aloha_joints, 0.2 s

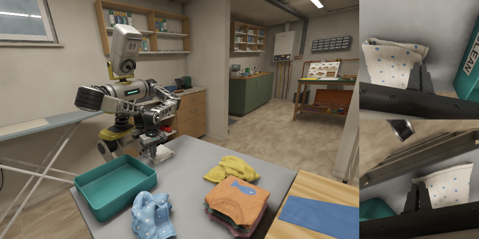R joints 101 31 -121 136 72 -71 126, 288 -114 37, 13 -6 -99, 32 95 -1, 4. L joints 73 -16 -85 63 78 -95 -122, 373 -147 37, -13 3 -99, -35 -94 1, 2. Torso joints 339. Base. Camera 926 -660 460, -56 77 -31, 82 56 -7
[1.280, -0.271, -1.480, 1.100, 1.364, -1.652, -2.138, 0.02, 1.767, 0.535, -2.107, 2.377, 1.255, -1.242, 2.207, 0.03, 0.339, 0.000, 0.000, 0.000]

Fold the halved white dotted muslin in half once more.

[1.289, -0.269, -1.485, 1.101, 1.376, -1.649, -2.138, 0.00, 1.772, 0.535, -2.102, 2.376, 1.266, -1.244, 2.202, 0.05, 0.340, 0.000, 0.000, 0.000]
